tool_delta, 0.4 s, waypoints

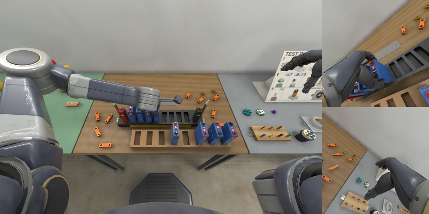R 495 301 345, 1 100 0, -1 0 100, 96, tips 15 -12 123, 21 106 124, 4 106 125, -13 107 122, -28 104 102. L -24 497 350, 1 100 0, 0 0 -100, 70, tips 15 -4 124, 24 -89 125, 6 -89 125, -10 -42 56, -22 -42 51. Base. Head 0 54. Camera 624, 0 81 58, 100 0 0

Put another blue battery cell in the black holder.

R500500500t500500500 L500501472500500500513t500506500i500494500m500494500r500502508l501502507 B500500500
